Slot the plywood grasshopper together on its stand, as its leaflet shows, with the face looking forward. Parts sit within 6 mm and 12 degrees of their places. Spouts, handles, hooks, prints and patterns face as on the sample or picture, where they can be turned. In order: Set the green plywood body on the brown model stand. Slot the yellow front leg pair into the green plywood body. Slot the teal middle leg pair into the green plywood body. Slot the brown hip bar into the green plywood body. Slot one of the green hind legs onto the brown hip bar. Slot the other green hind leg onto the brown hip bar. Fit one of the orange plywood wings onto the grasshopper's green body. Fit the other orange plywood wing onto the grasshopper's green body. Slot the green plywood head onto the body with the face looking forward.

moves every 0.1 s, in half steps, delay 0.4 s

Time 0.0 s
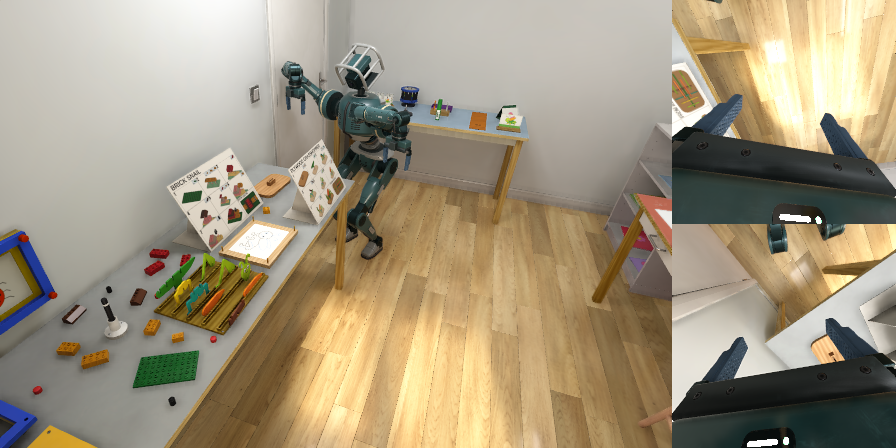C533 R447662778500600500571500429110e433622850 L572683652500600499571500430110e530641713

hold
R500496500 L500496500
R500486500e500486500 L500486500e500486500
R500474500e500472500 L500474500e500472500
R500460500e500460500 L500460500e500460500
R500452500e501456499 L500452500e503456500
R500446500e503454500 L500446500e503452500
R500452500e501456499 L500452500e501456499
R500458500e500458500 L500456500e500458500
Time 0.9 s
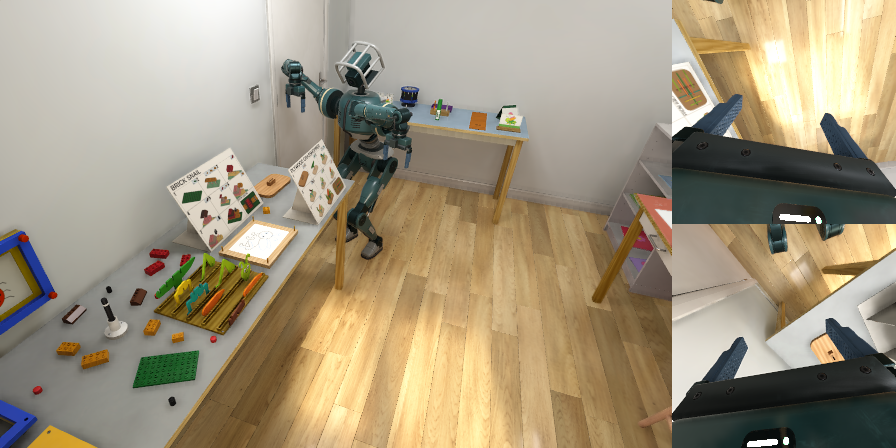C533 R447659778500600500571500429110e433619850 L572679652500600499571500430110e530638713

R500460500e500458500 L500460500e500458500
R500458500e500458500 L500458500e500458500
R500456500e500458500 L500458500e500458500
R500460500e500458500 L500460500e500460500
R500460500e500458500 L500460500e500458500
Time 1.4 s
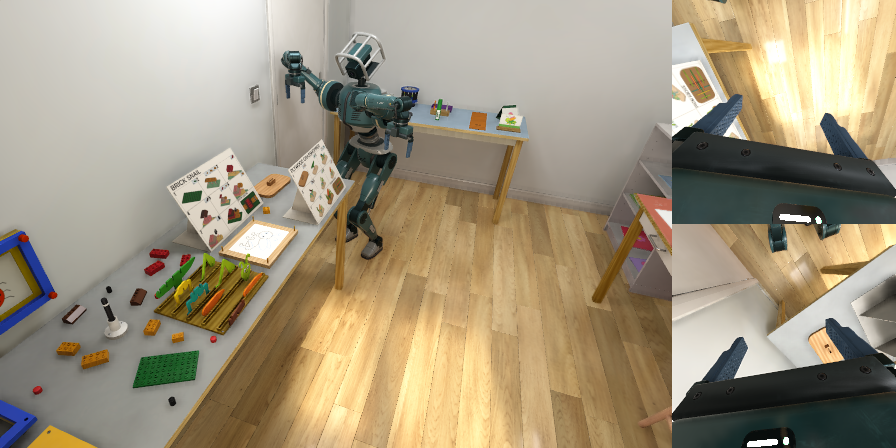C533 R447646778500600500571500429110e434608850 L572666652500600499571500430110e530626713

R500458500e500458500 L500458500e500458500
R500458500e500458500 L500458500e500458500
R500462500e500460500 L500460500e500460500
R500464500e500462500 L500464500e500462500
R500468500e497464500 L500470500e497464500
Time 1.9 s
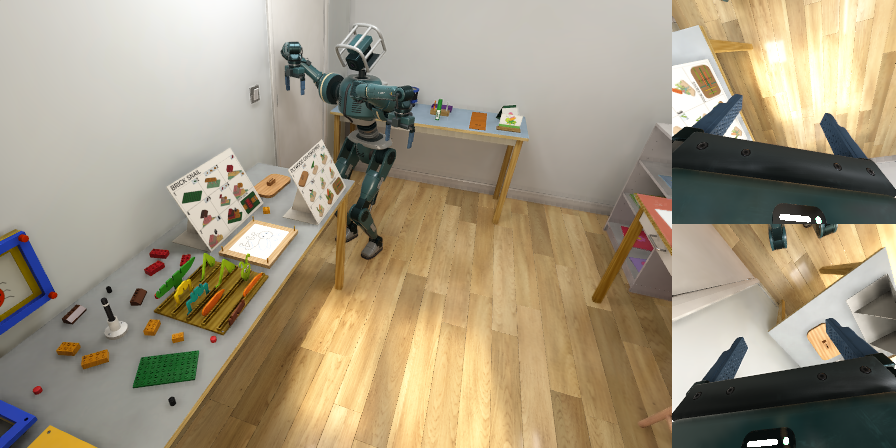C533 R447635778500600500571500429110e434597850 L572655652500600499571500430110e530616713

R500478500e496470501 L500480500e496472498
L500492500
hold
hold
hold
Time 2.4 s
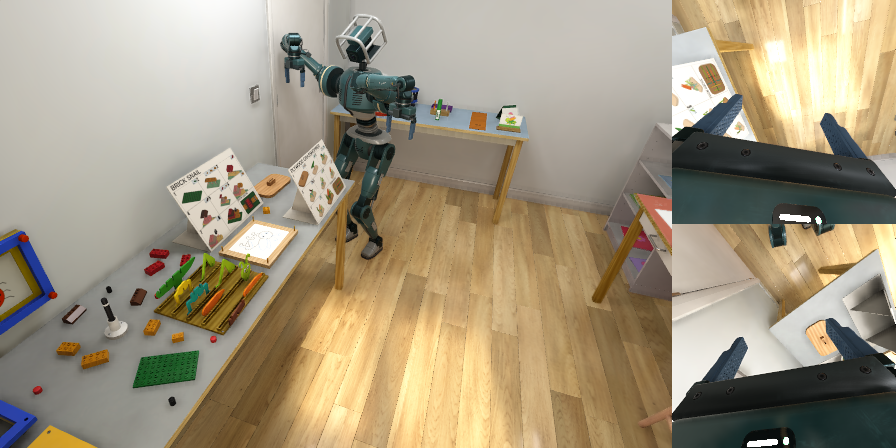C533 R447625778500600500571500429110e434587850 L572646652500600499571500430110e530605714

hold
hold
B500502500
B500505501
B501509501
B501511501
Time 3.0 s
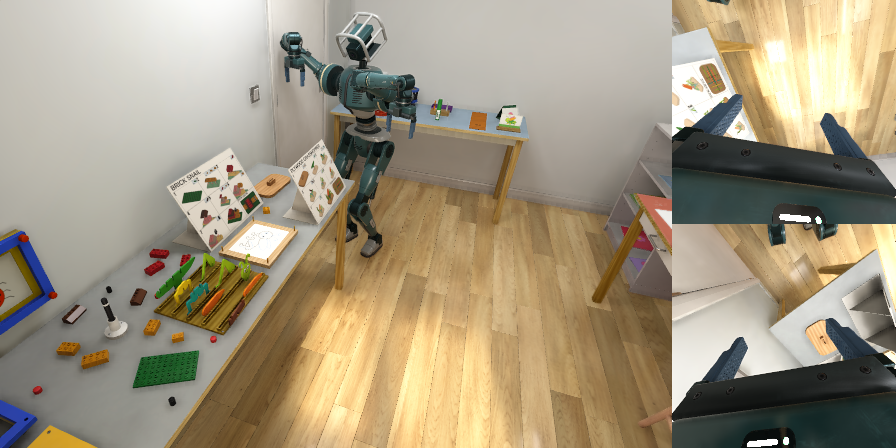C533 R447625778500600500571500429110e433585850 L572645652500600499571500430110e530604713

B502514502
B502517502
B502520503
B501523503
B502525503
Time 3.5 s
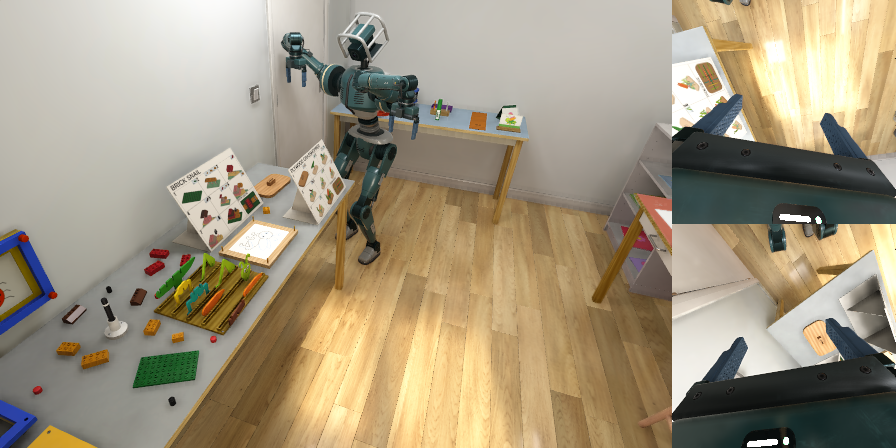C533 R449625775500600500571500430110e435585848 L575645650500600499571500430110e532604711

B502528503
B503530504
B503532504
B503533504
B503535504
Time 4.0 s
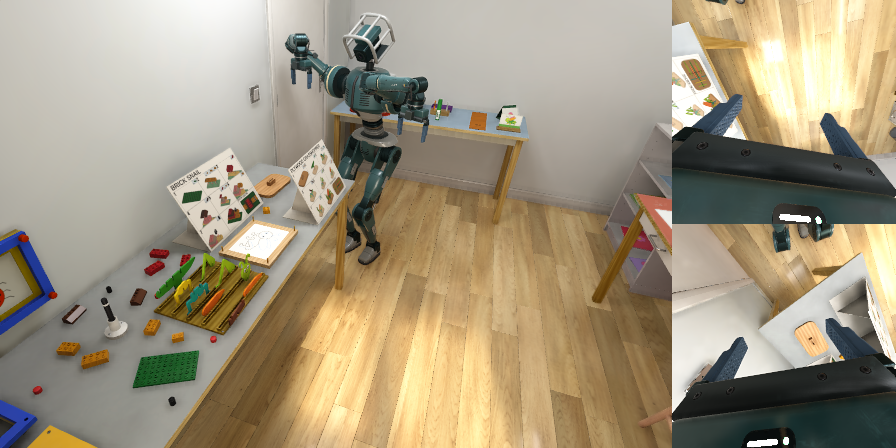C533 R457625766500600500572500430110e442585839 L584645641500600499572500431110e540604703

B503537505
B503539505
B503539505
B504540505
B504541505
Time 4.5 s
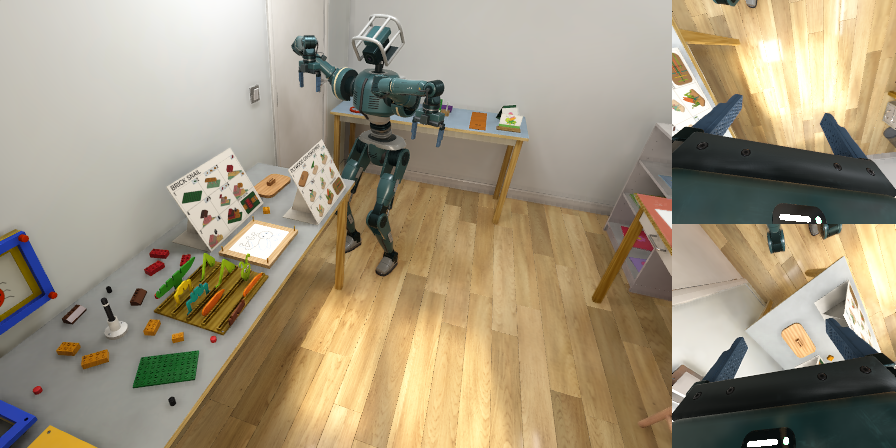C533 R469625751500600500573500431110e453585824 L598645629500600499573500432110e553604690

B504541505
B503541505
B503541506
B503541505
B504541505
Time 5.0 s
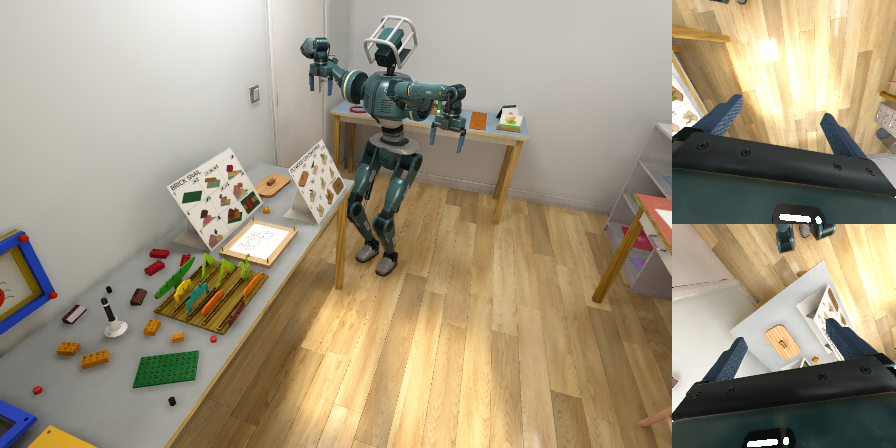C533 R484625734500600500574500433110e466585807 L615645614500600499574500433110e568604674

B504540505
B503539505
B503538505
B503536505
B503535504
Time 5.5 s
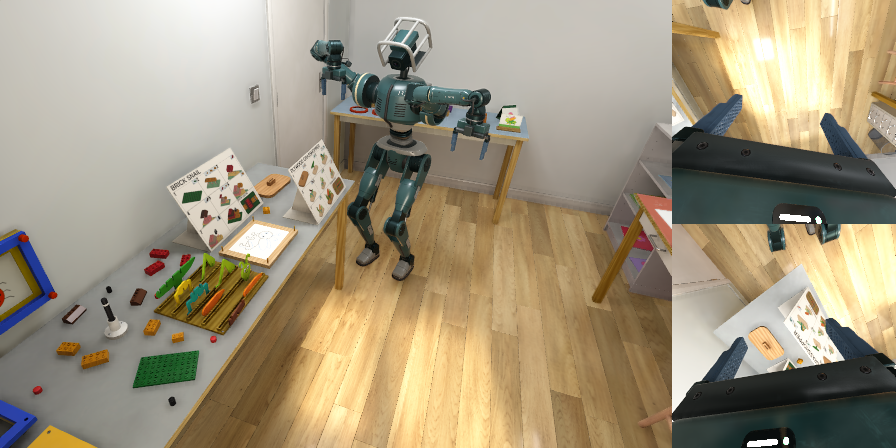C533 R500625716500600500575500434110e480585789 L633645599500600499575500434110e585604659

B503533504
B503531504
B502528504
B502526503
B502524503
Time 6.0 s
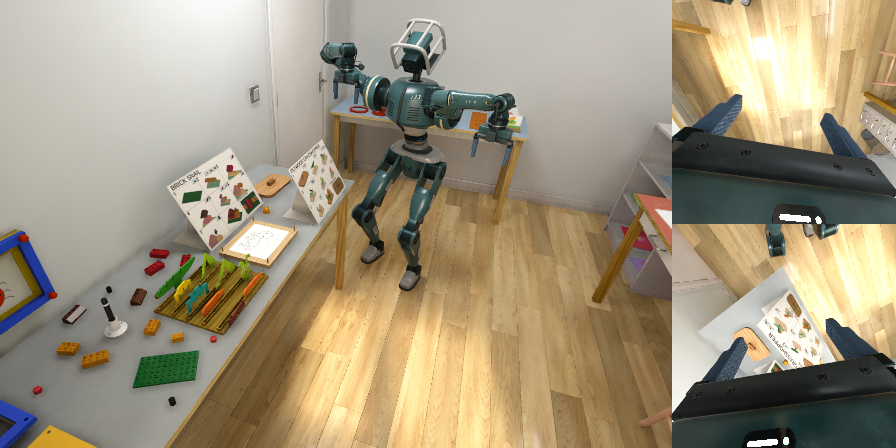C533 R514625701500600500576500435110e494585773 L649645586500600499577500436110e601604644

B502521503
B502518502
B502516502
B501513501
B501510501
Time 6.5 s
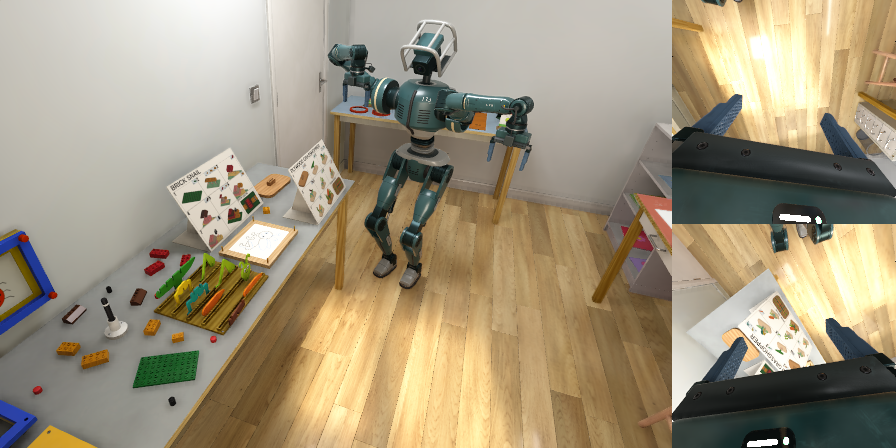C533 R525625690500600500577500436110e504585761 L661645577500600499577500437110e613604634

B500506501
B500503501
B501502500
B503502499
B507504497
